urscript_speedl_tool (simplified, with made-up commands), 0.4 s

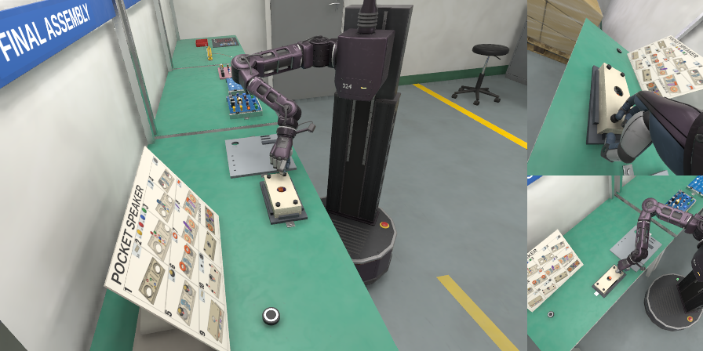R 42 590 887, -1 100 -4, -36 -4 -93, 14, tips 14 20 91, 15 57 89, 5 36 63, -8 34 55, -18 33 50. Base. Camera 624, -3 56 83, 100 5 0

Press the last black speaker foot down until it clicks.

speedl(in_tool([0.000, 0.003, -0.078, 0.00, 0.00, 0.00]), a=5)
rq_move(206)
set_thumb([0.000, 0.000, 0.000])
set_index([0.000, 0.000, 0.000])
set_middle([0.000, 0.000, 0.000])
set_ring([0.000, 0.000, 0.000])
set_little([0.000, 0.000, 0.000])
set_base([0.000, 0.000, 0.000])
